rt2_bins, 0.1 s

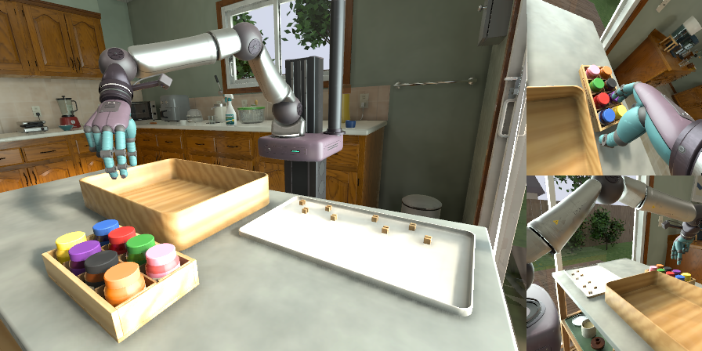R 738 2 179, 0 0 -100, 71 70 0, 80, tips 15 -1 124, 24 94 126, 6 94 125, -10 41 66, -22 39 59. Base. Camera 1013 546 298, -78 -56 -27, -57 82 -5

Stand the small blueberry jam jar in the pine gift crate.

1 128 128 128 128 128 128 42 128 128 128 128 128 128 128 128 128 128 128 128 128 128 128 128 128 128
